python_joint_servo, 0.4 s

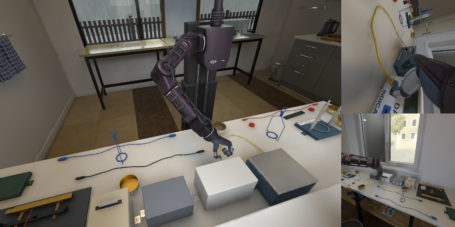R joints 79 46 -121 81 -15 10 48, 564 -174 59, 55 -2 -84, 6 100 2, 15, tips 14 19 91, 14 58 92, 5 37 62, -8 34 54, -18 33 48. Torso joints 730. Base. Camera 925 -493 616, -79 19 -58, 26 96 -4
arm.servo_j([1.376, 0.799, -2.111, 1.407, -0.266, 0.173, 0.832])
arm.gripper.move(0.015)
arm.move_thumb(0.014, 0.019, 0.091)
arm.move_index(0.014, 0.058, 0.092)
arm.move_middle(0.005, 0.037, 0.062)
arm.move_ring(-0.008, 0.034, 0.054)
arm.move_little(-0.018, 0.033, 0.048)
torso.move(0.730)
base.move(0.000, 0.000, 0.000)

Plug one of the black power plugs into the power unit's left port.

arm.servo_j([1.635, 0.801, -2.420, 1.627, -0.060, -0.043, 1.161])
arm.gripper.move(0.014)
arm.move_thumb(0.014, 0.020, 0.091)
arm.move_index(0.014, 0.059, 0.092)
arm.move_middle(0.005, 0.036, 0.062)
arm.move_ring(-0.008, 0.034, 0.056)
arm.move_little(-0.017, 0.032, 0.050)
